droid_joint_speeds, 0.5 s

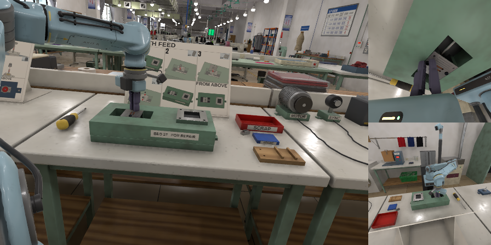R joints -38 69 -84 91 38 100 139, 615 -22 75, 0 -1 -100, -64 -77 1, 8. Torso joints 436. Base. Camera -56 -173 298, 93 -1 -36, 3 -100 8

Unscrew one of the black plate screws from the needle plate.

[0.14, -0.38, 0.55, -0.04, -0.24, -0.54, -1.73, 1.00, -0.001, 0.000, 0.000, 0.000]
